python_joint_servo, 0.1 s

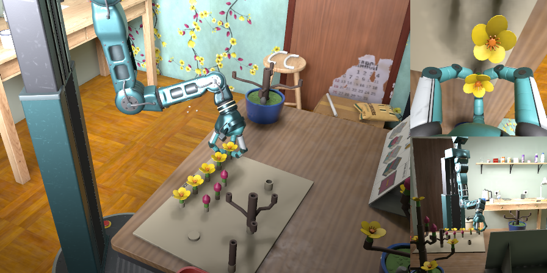R joints 1 0 107 -31 -81 -130, 417 -60 28, 0 0 -100, -60 80 0, 22, tips 0 -21 137, 16 9 137, -16 9 136. Torso joints 685. Base. Camera 248 -1156 824, 7 83 -55, 100 -8 0
arm.servo_j([0.009, -0.007, 1.866, -0.544, -1.409, -2.265])
arm.gripper.move(0.022)
arm.move_thumb(0.000, -0.021, 0.137)
arm.move_index(0.016, 0.009, 0.137)
arm.move_middle(-0.016, 0.009, 0.136)
torso.move(0.685)
base.move(0.000, 0.000, 0.000)

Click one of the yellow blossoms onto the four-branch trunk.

arm.gripper.move(0.014)
arm.move_thumb(0.000, -0.017, 0.137)
arm.move_index(0.012, 0.006, 0.137)
arm.move_middle(-0.012, 0.007, 0.136)
